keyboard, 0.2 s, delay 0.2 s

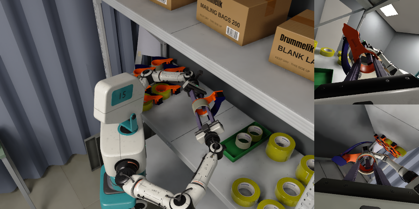R 199 1019 1095, -12 0 99, -82 57 -10, 51. L 194 1021 1136, 12 1 -99, -81 -58 -10, 44. Base. Camera 1301, -2 66 75, 100 3 0

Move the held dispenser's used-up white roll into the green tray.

R> s1 z17 L> z14
